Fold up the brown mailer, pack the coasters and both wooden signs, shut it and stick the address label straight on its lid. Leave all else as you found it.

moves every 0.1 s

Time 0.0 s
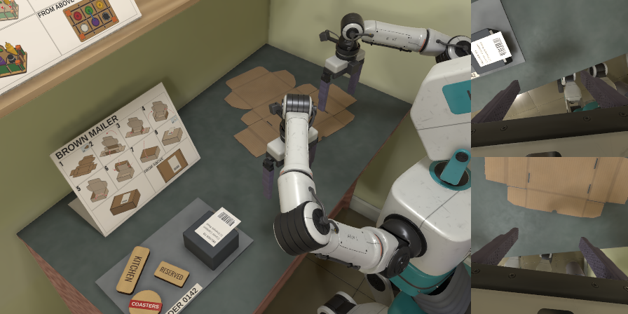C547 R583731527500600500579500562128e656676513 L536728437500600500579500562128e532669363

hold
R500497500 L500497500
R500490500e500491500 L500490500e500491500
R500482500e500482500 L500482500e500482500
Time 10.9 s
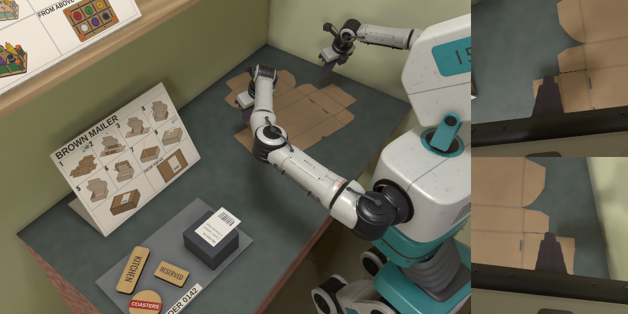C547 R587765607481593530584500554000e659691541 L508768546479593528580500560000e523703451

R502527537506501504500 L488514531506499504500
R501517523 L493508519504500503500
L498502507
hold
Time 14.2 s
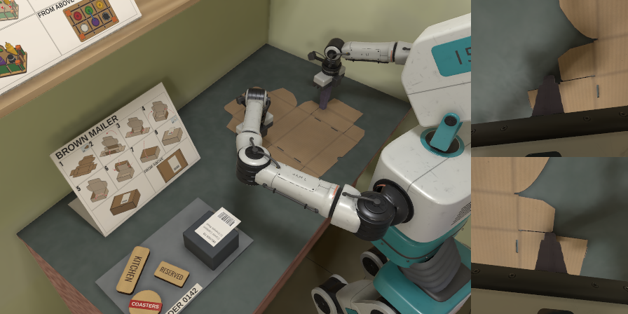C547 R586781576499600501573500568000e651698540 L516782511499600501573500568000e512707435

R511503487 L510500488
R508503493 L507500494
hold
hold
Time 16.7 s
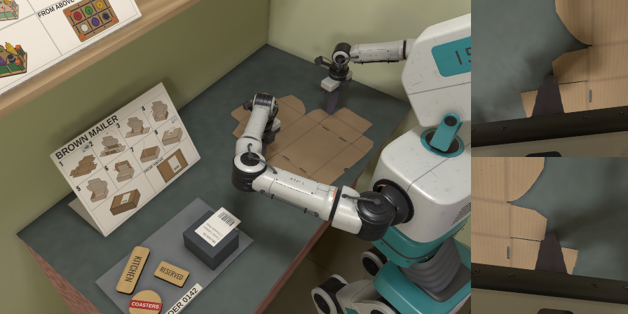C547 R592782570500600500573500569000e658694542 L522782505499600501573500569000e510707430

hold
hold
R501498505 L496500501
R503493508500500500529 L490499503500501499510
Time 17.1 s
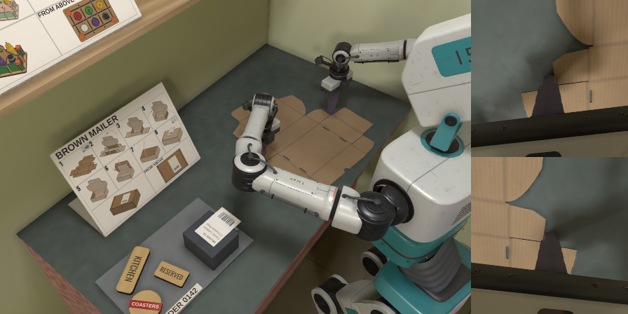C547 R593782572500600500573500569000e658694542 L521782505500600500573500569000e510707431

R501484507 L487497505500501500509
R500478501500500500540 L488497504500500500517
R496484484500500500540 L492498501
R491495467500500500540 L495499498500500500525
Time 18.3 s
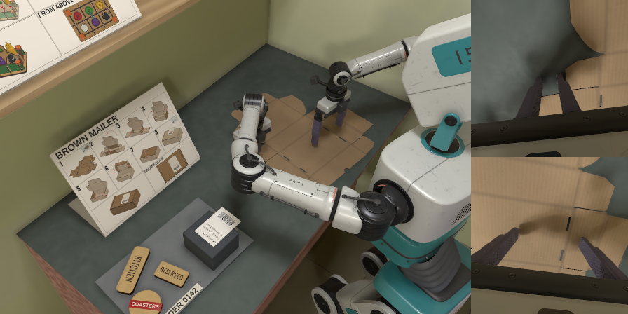C547 R583778535500600501573500569128e654684537 L514781504500600500573500568030e509707429

R497522490 L503502502
R499516497 L503501503
R500510500 L504501504
L505502505
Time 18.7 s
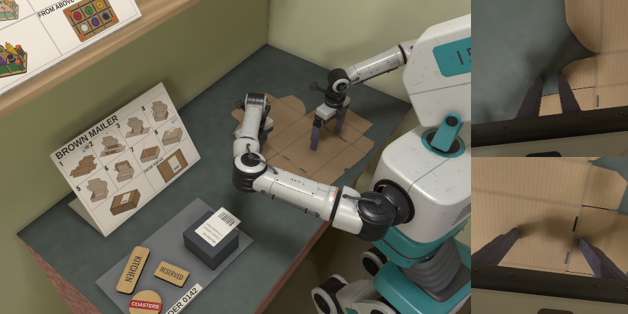C547 R583781533500600501573500569128e652686538 L516782505500600500573500568030e510707431

L503498505
L503492505
L505485506
L507481508
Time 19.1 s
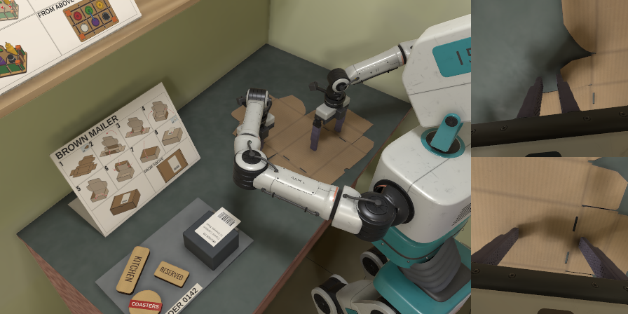C547 R583781533500600500573500569128e652686538 L516778506499600499573501568028e510706432

L510479511
L514478514e507485511
L519481519e510486515
L523487522e512494519
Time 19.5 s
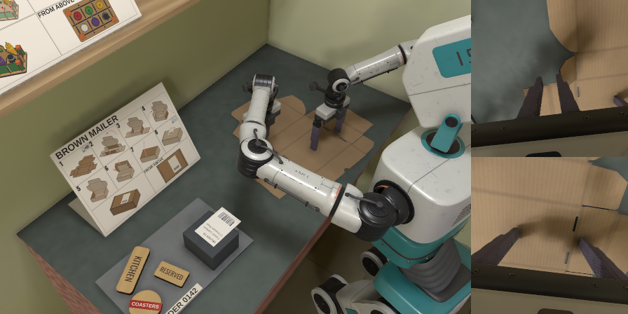C547 R583781533500600501573500569128e652686538 L522767511499600500573501569028e513700436

L525500524e514501523
L525515524
L523527523
L519539518
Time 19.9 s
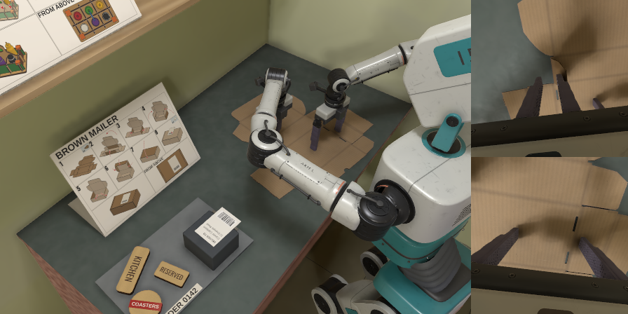C547 R583781533500600501573500569128e652686538 L533772521500600500573500568030e519701446

L515533517
L511525511
L505517506
L502509503
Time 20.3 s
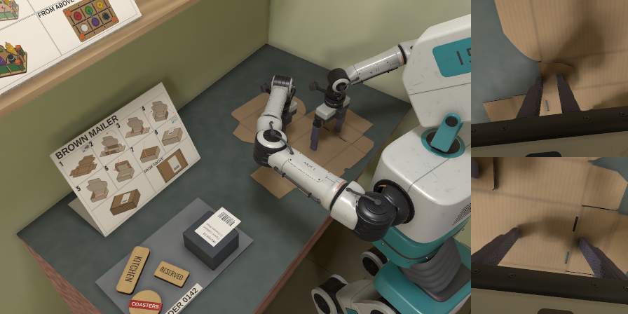C547 R583781533500600501573500569128e652686538 L537780525500600500573500568029e524707451

hold
L500504502
L498488500
L497469498
L495457497
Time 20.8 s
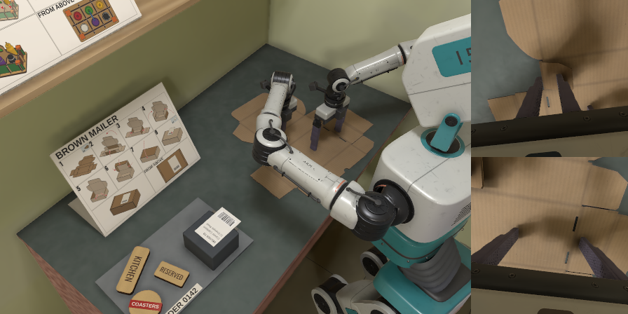C547 R583781533500600500573500569128e652686538 L536774524500600500573500568030e523704450

L495459493
L499474476
L504491458
L508504450
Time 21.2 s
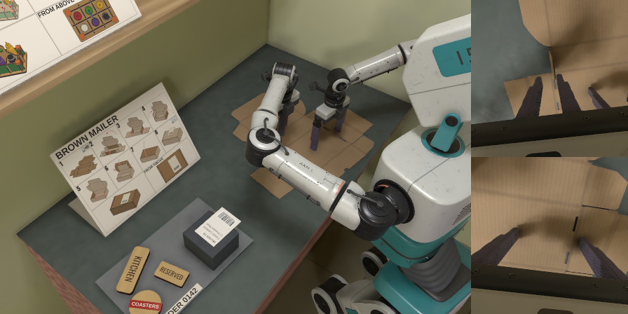C547 R583781533500600500573500569128e652686538 L536762516499600501573500568030e516698441

L512511451
L513515451e482501465
L513516451
L514516451
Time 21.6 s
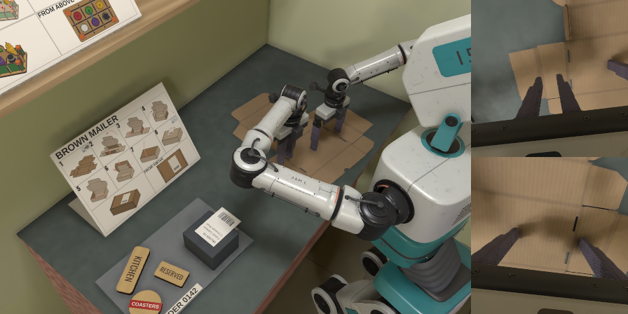C547 R583781533500600500573500569128e652686538 L541766494499600501573500568030e508698425

L514517451
L513517452
L512519456
L510525470
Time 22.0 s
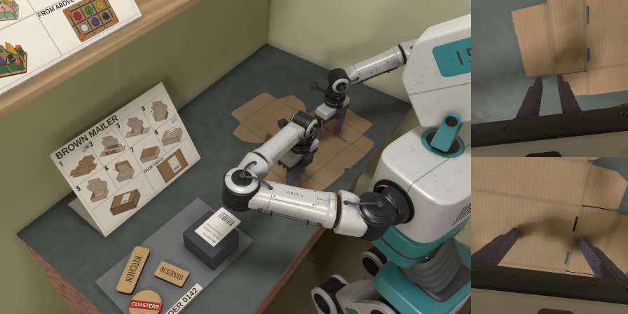C547 R583781533500600500573500569128e652686538 L548774471499600501573500568030e504702410

L507528487
L505520499
L505507504
L504497505
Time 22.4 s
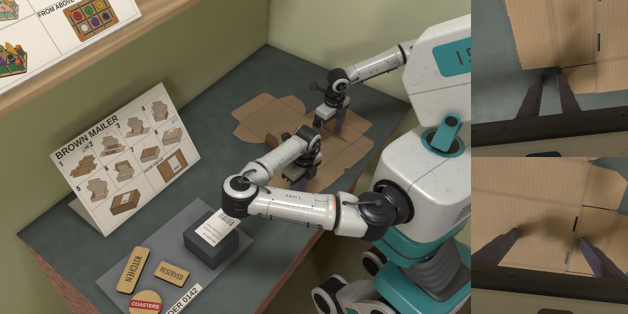C547 R583781533500600500573500569128e652686538 L551782468499600500573500568029e503706411

L503491504
L504485505e501490503
L506482507e502489506
L510479510e503488510
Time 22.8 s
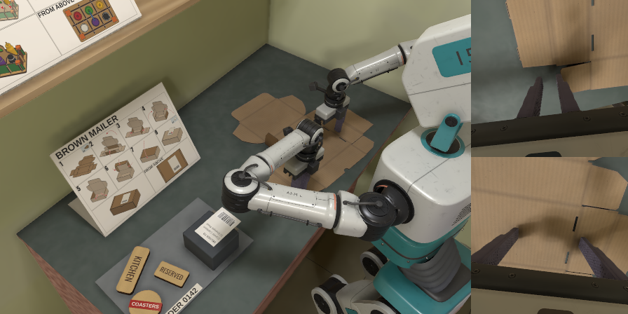C547 R583781533500600500573500569128e652686538 L552776469499600499573501568028e504703413

L514478514
L518481518
L522487522
L525500524
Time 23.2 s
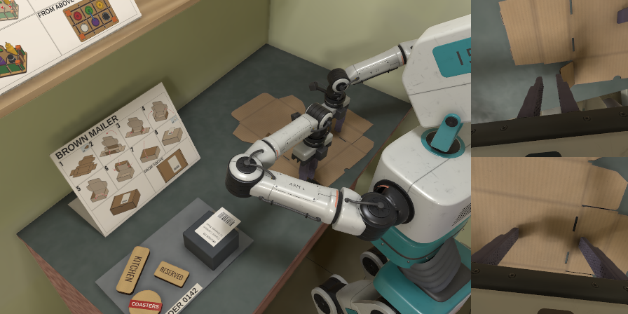C547 R583781533500600501573500569128e652686538 L558766475499600500573501569028e507697421

L526513525
L523523524
L521523521
L516525516
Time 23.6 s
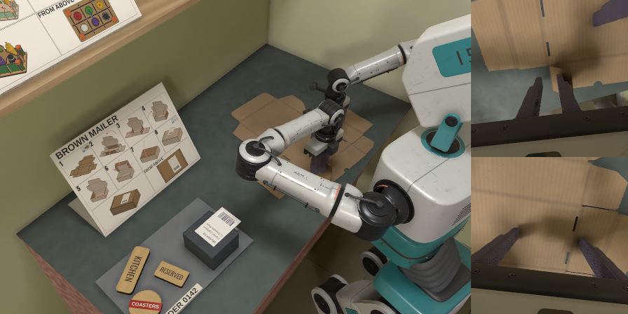C547 R583781533500600501573500569128e652686538 L569774485500600500573501568030e513701436

L510525511
L505517506
L502509503
hold
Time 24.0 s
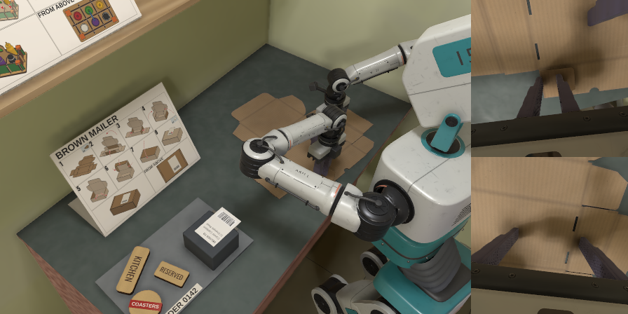C547 R583781533500600501573500569128e652686538 L572780487499600500573500568028e515704439

L500504501e500498500
L498488500e499489497
L497469498
L495457497
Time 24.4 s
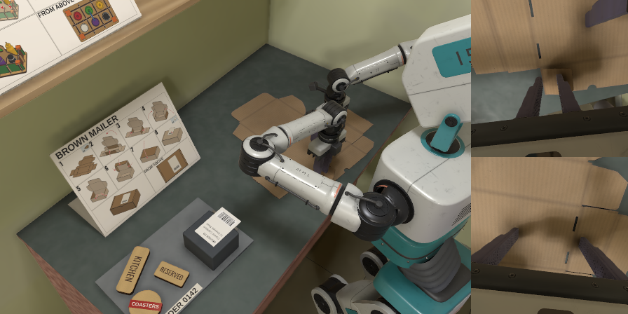C547 R583781533500600500573500569128e652686538 L571774487500600500573500568030e514700438

L495459496
L497476498
L498493500
L499500501
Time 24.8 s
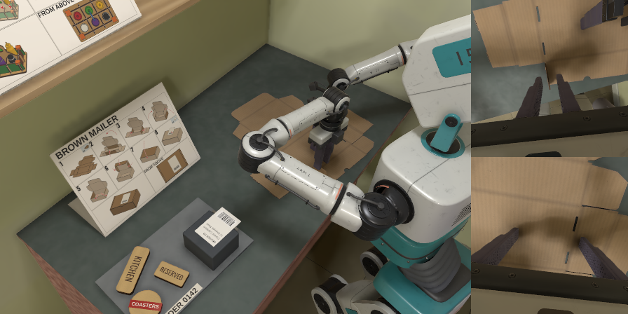C547 R583781533500600500573500569128e652686538 L570762486500600500573500568030e514695436

hold
hold
hold
L499502501
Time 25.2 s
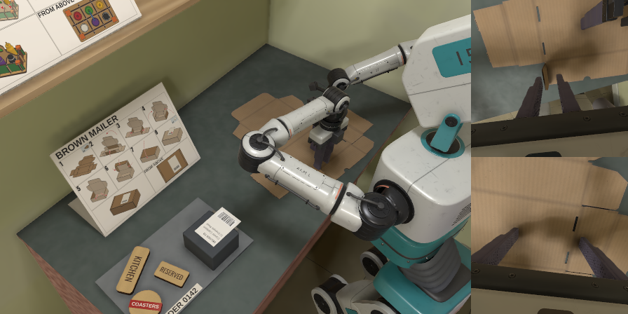C547 R583781533500600500573500569128e652686538 L570762486500600500573500568030e514695436

L499502502
hold
L499501501
hold
hold
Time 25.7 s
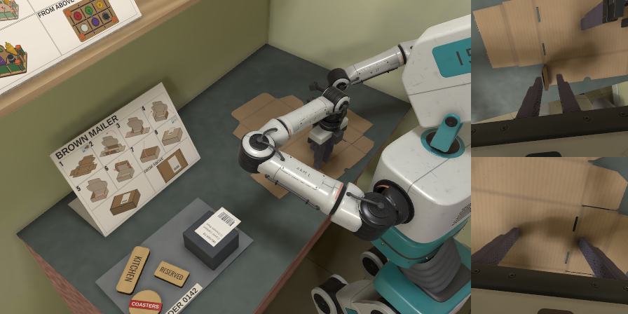C547 R583781533500600500573500569128e652686538 L570763486500600500573500568030e514695436

R500495501 L490500516500500500531
R501482506499500500476 L482500532500500500540
R505480524 L479500538500500500540
R511490541500500500460e512499504 L481503537500500500540
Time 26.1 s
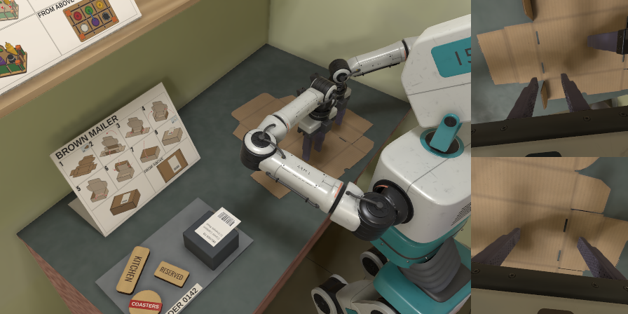C547 R584776540500600500573500569110e655685538 L562763499500600500573500568059e515696439

R514498550500500500460 L487517535500500500540
R513500552500500500460 L493531532501500500540
R513502551500500500474 L498540523501500501540
R513501551501500500470 L500542514501500501540
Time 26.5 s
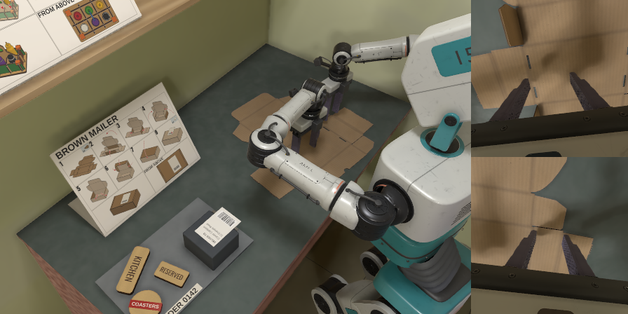C547 R589776560500600499573501569054e659689540 L559774510500600499573500568084e520703447

R513501551 L501533507501500500540
R512501548 L500520502501500500522
R508501529 L500510500
R502502510
